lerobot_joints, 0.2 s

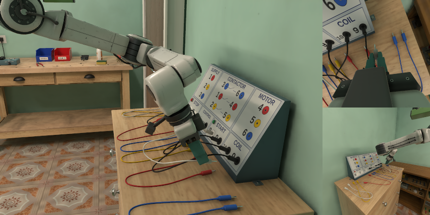R joints -24 71 95 106 -43 -81 -72, 790 -242 79, 46 -10 -88, -21 -98 0, 12. Torso joints 592. Base. Camera 544 -862 451, 20 92 -33, 98 -21 1
{"j1.pos": -24.3, "j2.pos": 70.9, "j3.pos": 95.4, "j4.pos": 105.7, "j5.pos": -43.2, "j6.pos": -80.8, "j7.pos": -72.3, "grip.pos": 12, "t1.pos": 591.5, "forward.pos": 0.0, "left.pos": 0.0, "turn_left.pos": 0.0}

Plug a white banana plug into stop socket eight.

{"j1.pos": -24.2, "j2.pos": 74.8, "j3.pos": 90.5, "j4.pos": 108.3, "j5.pos": -50.3, "j6.pos": -86.2, "j7.pos": -72.3, "grip.pos": 0, "t1.pos": 591.3, "forward.pos": 0.2, "left.pos": 0.0, "turn_left.pos": 0.0}
